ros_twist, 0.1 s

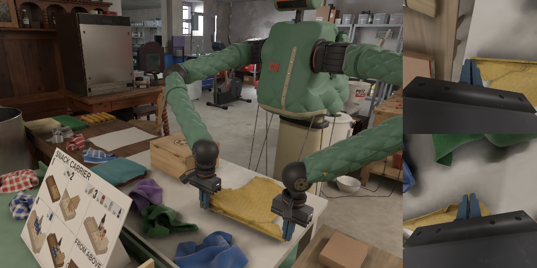R 788 181 42, 0 1 -100, 15 -99 -1, 5. L 678 453 33, 0 -1 -100, 14 -99 1, 2. Camera 1325 798 616, -60 -72 -35, -77 63 2

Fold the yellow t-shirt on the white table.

right_twist: {linear: {x: 0.026, y: 0.009, z: -0.033}, angular: {x: 0.00, y: 0.00, z: 0.00}}
right_gripper: {position: 0.000}
left_twist: {linear: {x: 0.014, y: 0.007, z: -0.024}, angular: {x: 0.00, y: 0.00, z: 0.00}}
left_gripper: {position: 0.000}
